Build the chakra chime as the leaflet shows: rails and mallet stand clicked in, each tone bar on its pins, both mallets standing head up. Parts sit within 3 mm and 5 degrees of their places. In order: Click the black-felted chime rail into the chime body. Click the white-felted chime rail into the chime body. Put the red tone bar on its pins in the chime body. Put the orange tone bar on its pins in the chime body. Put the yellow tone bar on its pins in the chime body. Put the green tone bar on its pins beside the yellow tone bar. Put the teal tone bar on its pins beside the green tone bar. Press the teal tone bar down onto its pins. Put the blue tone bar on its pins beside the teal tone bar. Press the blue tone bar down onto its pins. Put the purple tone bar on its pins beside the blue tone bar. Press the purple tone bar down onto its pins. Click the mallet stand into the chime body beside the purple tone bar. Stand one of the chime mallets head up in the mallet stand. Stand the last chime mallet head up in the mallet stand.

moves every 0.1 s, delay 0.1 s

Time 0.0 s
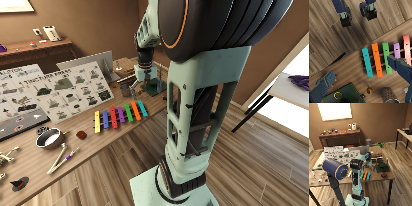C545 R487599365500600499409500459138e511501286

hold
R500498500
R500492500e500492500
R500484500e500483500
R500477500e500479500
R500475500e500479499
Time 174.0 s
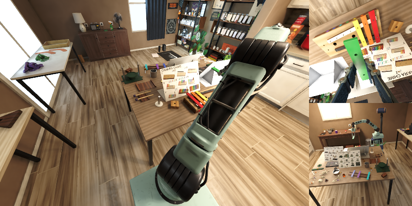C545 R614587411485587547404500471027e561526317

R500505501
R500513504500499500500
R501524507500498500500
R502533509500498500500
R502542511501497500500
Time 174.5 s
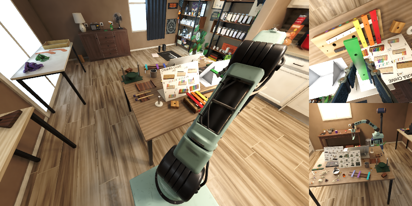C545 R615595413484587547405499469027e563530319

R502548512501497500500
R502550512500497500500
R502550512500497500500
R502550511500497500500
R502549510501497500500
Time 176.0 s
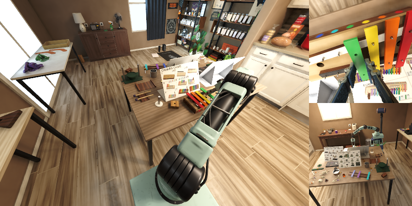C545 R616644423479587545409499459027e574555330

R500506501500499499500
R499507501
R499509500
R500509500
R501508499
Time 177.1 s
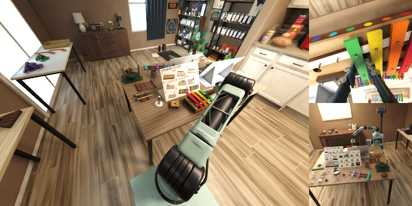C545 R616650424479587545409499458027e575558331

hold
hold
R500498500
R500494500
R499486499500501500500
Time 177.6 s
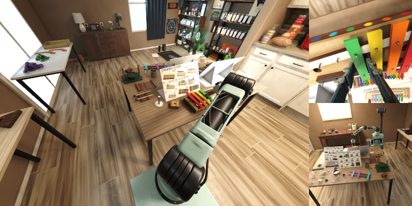C545 R616649424479587545409499459034e575558331

R498478497
R497469494500502500500
R495461491500503500500
R493456489500504500500
R492456487499504500500
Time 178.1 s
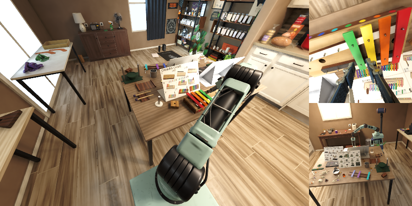C545 R614636421481587546408500462034e571547328

R492458487499504500500
R492463487499504500500
R493472489500503501500
R495482493
R498490496499501500500
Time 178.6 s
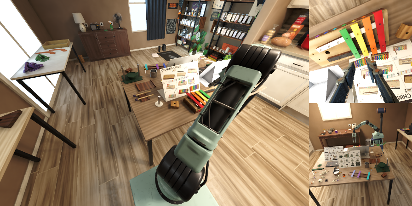C545 R610614415485587548405500469034e563530320

hold
hold
hold
hold
B500502501
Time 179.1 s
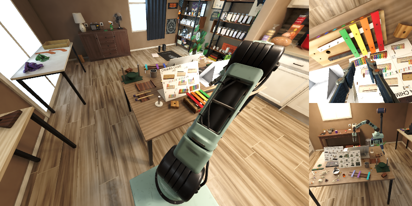C545 R610612413485587547405500470034e562528319

B501506505
B502513509
B502519514
B502525518
B503529521
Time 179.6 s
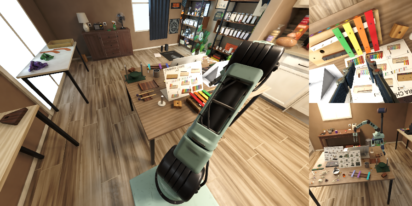C545 R610612414485587547405500470034e562529319

B504532523
B504533525
B503534525
B503533524
B503530523
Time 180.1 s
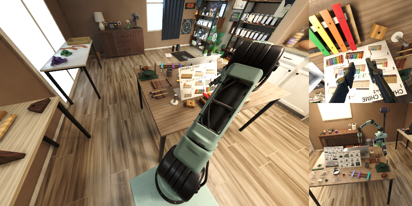C545 R610612414485587547405500470034e562528319

B503526520
B503522516
B502517512
B501511508
hold
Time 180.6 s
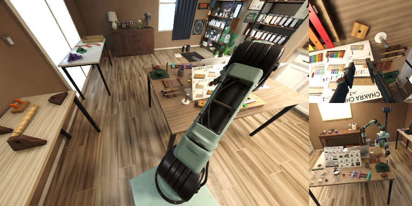C545 R610612414485587547405500470034e562528319

B506503501
B516509501
B528517501
B539523502
R499500501500500500500 B546527502
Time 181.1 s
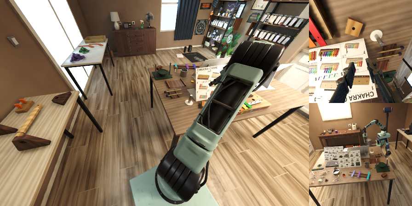C545 R610612414485587547405500470034e559528321

B550529502
B553531502
B553531503
B549529502
B543525502
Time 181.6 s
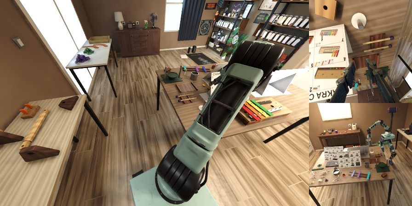C545 R610612414485587547405500470034e559529320

B534520502
B525515501
B514508500
B506502500
B511500498
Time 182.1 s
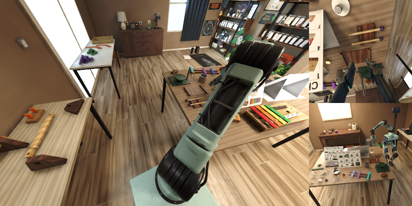C545 R610612413485587547405500470034e562528319

B525500495
B539500492
B550501490
B557501489
B559501488
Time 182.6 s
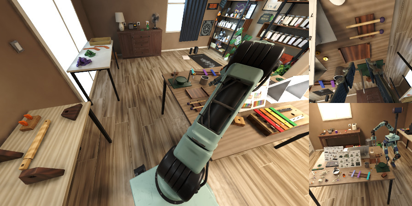C545 R610612414485587547405500470034e562528319

R500500500 B559500488
B555500489
B547500491
B535500493
B522500495
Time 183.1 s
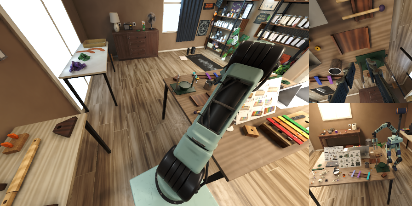C545 R610612413485587547405500470034e562528318

B509500498
B505498499
B511494497
B522488494
B533483492
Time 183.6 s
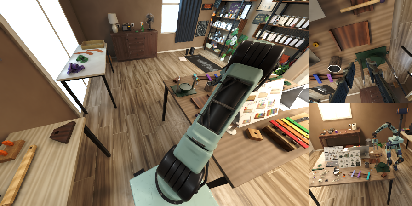C545 R610612414485587547405500470034e562528321

B541479490
B547476488
B552472486
B556470486
B558469485
